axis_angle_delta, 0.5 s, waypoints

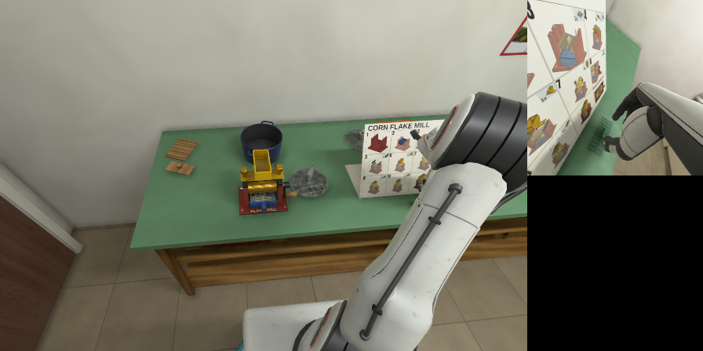R 502 -496 72, 1 0 -100, 0 -100 0, 25, tips 22 34 176, 22 99 178, 9 61 106, -14 57 94, -31 56 84. Base. Head -5 48. Camera 20 147 767, 67 -6 -74, -9 -100 0

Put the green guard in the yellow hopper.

position: -0.3 0.0 -3.9; rotation: 0.10 0.51 -0.85 1.2; gripper: 2.5; thumb: 0.0 0.0 0.0; index: 0.0 0.0 0.0; middle: 0.0 0.0 0.0; ring: 0.0 0.0 0.0; little: 0.0 0.0 0.0
